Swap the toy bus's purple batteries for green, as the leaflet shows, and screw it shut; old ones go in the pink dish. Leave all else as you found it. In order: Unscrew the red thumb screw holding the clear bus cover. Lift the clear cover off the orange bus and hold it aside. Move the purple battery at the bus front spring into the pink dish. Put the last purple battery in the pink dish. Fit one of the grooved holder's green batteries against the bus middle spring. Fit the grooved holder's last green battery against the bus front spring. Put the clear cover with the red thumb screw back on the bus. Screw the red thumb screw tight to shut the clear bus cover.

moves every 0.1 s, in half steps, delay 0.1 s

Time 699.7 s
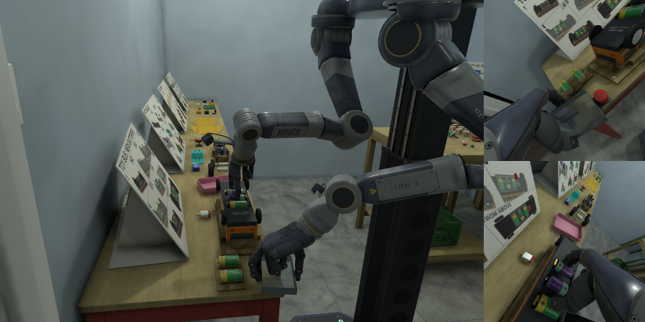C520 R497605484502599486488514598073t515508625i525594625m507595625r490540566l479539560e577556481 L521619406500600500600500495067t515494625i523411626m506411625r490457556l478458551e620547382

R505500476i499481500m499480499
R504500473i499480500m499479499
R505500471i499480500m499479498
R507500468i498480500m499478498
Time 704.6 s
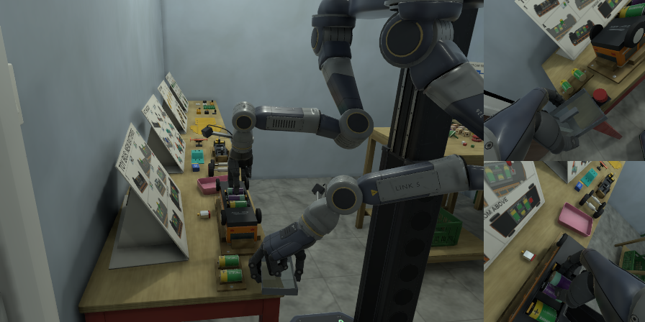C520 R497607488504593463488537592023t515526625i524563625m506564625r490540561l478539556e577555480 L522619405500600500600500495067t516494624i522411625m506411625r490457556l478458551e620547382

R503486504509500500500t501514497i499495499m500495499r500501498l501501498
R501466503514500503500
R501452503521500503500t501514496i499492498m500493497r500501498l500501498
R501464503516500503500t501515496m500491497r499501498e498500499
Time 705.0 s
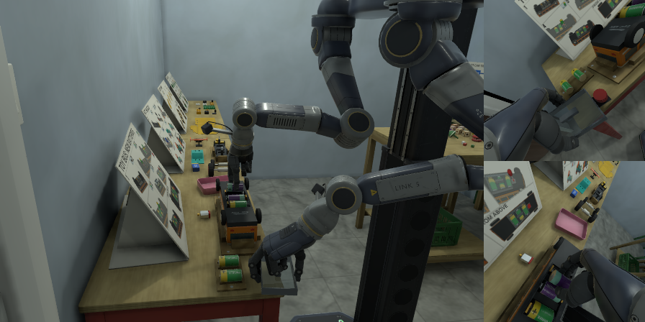C520 R497601489503596473487527596021t515528624i524564625m506565625r490542559l479541553e577554478 L521619405500600500600500495067t516494624i522411625m506411625r490457556l478458551e620547382

R503486504506500501500
Rt501517495i498491497m499491496r500501498l500501499
R501500503 Lt501452487i499526497
R500500504500500500500
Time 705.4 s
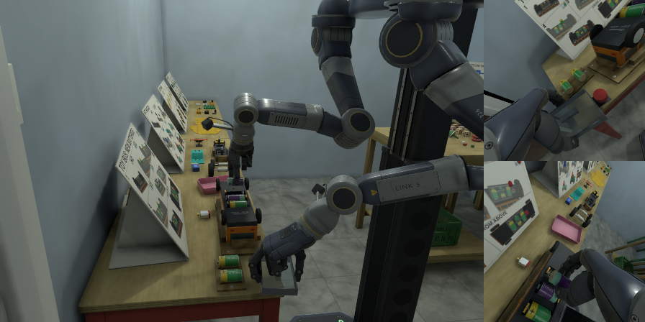C520 R497599489503597476487524596021t515528624i523564625m506564625r490543557l478542552e577555479 L521619405500600500600500495067t515494624i522411625m506411625r490457556l478458551e620547382

R496492522504498500500
R490484544511490501500
R480482568513472504500
R472486584515450505500
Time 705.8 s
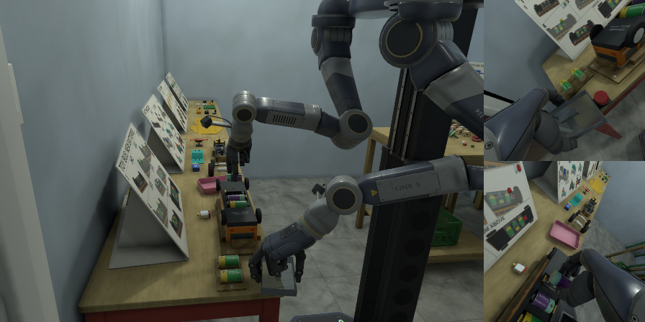C520 R494597498504599483477517596021t515528624i523564625m506564625r490543557l478542552e576557482 L521619405500600500600500495067t513494624i523412625m507411625r490457556l478458551e620547382

R470494588513430504500e509552591 Lt506452488i498525498
R469500585509416504500e513554620
R469502576506410505500e515544623
R470502570504412506500e514526589
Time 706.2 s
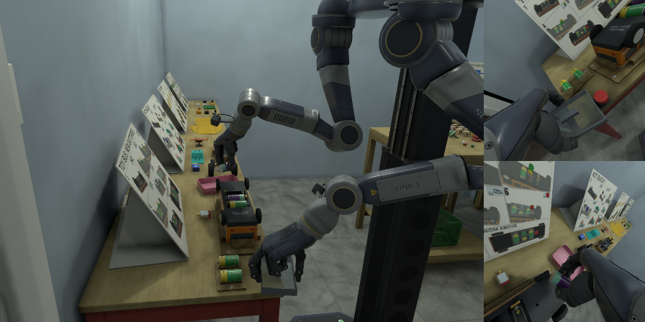C520 R488596514507600493433510573021t515528624i523564625m506564625r490543557l478542552e577566498 L521619405500600500600500495067t514494624i523411626m507411625r490457556l478458551e620547382

R469502567503412508500e505512549
R471504568503414508500e490508533
R472514571501412507500e475508546
R473526574499410506500
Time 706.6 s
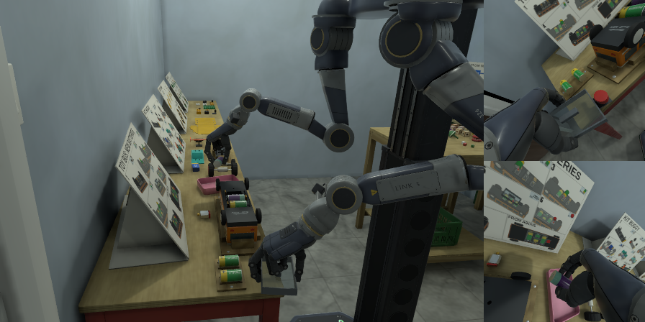C520 R481597529505600500401505516021t514528624i523564625m506564625r490543557l478542552e577570513 L522619405500600500600500495067t514494624i523411626m507411625r490457556l478458551e620547382

R477544569499424506500
R483564556497444505500
R493568537498468504500
R500554518499486502500 Lt506452487
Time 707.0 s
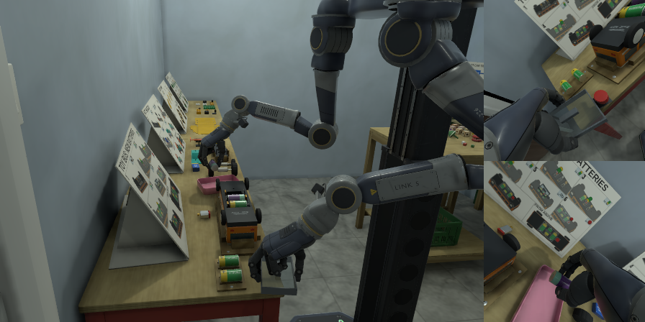C520 R475610543500600500406500465021t514528624i523564625m506564625r490543557l478542552e570571530 L521619405500600500600500495067t514494624i523411626m507411625r490457556l478458551e620547382

R503532504
hold
R503502499
hold
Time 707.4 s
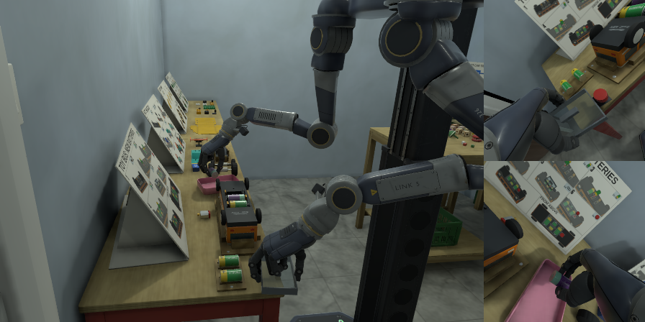C520 R475614543500600500407500463021t514528624i523564625m506564625r490543557l478542552e569571530 L521619405500600500600500495067t517494624i523411626m507411625r490457556l478458551e620547382

hold
R503508499
R503520499
R503534499
R502542501
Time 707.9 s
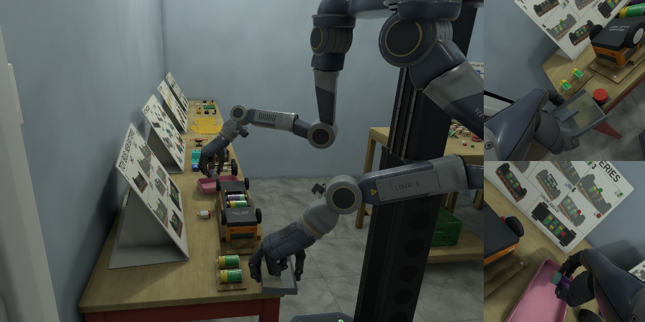C520 R475617543500600500407500463021t514528624i523564625m506564625r490543557l478542552e570571529 L521619405500600500600500495067t517494624i523411626m507411625r490457556l478458551e620547382

R502540501 Lt502452487
R502530501
R502518501
hold
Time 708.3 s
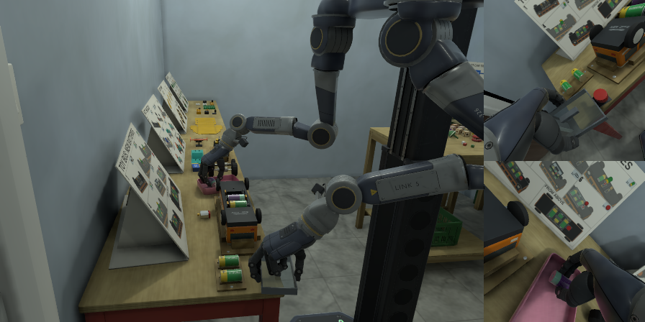C520 R475625543500600500407500463021t514528624i523564625m506564625r490543557l478542552e570571529 L521619405500600500600500495067t516494624i523411626m507411625r490457556l478458551e620547382

hold
hold
hold
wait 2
R503496499
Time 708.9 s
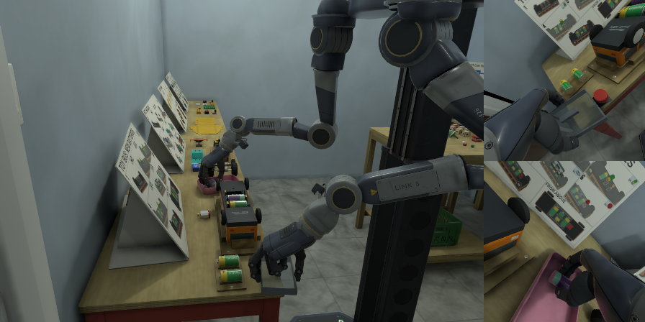C520 R475626543500600500407500463021t514528624i523564625m506564625r490543557l478542552e570571529 L521619405500600500600500495067t516494624i523411626m507411625r490457556l478458551e620547382

Rt500517495m500492497r499500499l500500499
R502498501
hold
Rt501516496i500492498
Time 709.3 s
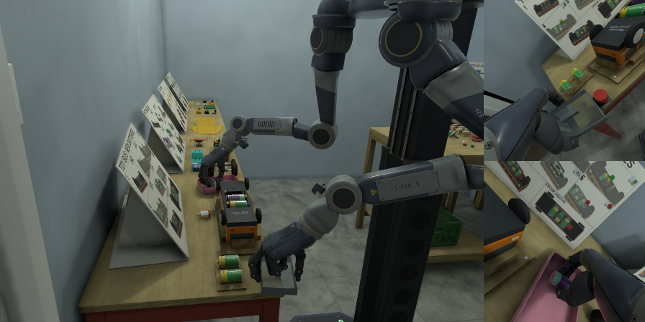C520 R475625543500600500407500463021t514528624i523563625m506564625r490543556l478542551e570571529 L521619405500600500600500495067t516494624i523411626m507411625r490457556l478458551e620547382

R502500501t500508498i500496499m500496498
R502502501t501500500i499500500m499500500
R502500501t500499500i499502500m500502500
R502498501t500498500i500503500m500503500
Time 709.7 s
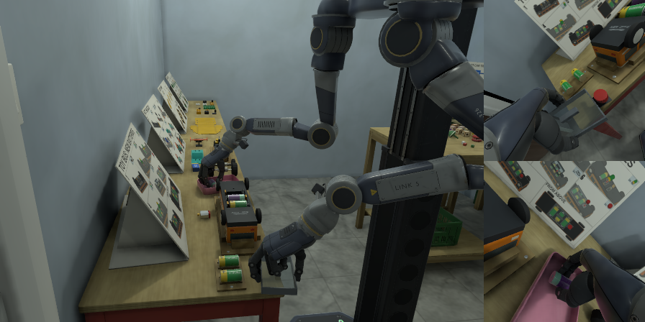C520 R475626543500600500407500463023t514526625i523564625m506565625r489543556l478542551e570571529 L521619405500600500600500495067t516494624i523411626m507411625r490457556l478458551e620547382

R502478501t500497500i500504500m500504500
R502446501t501492500i500509500m500508500r500499502l501499502
R503418495500504500500t501485500i500516500m500516500r500499504l500499503
R506398487500510500500t501484500i500516500m500516500r501497505l501498506
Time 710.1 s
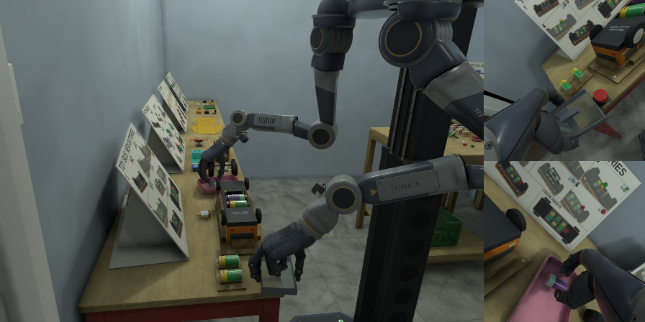C520 R475618543500600500407500464036t514521625i523571625m506572625r490542557l478541552e570571529 L521619405500600500600500495067t516494624i523411626m507411625r490457556l478458551e620547382

R515400465501526498500r500499506l500499504
R524416438501548494500i500505500r500500504l500500503
R529442418500564491500t500499500r500501503l500500502e533496436
R532470407499576493500r500500502e539492434
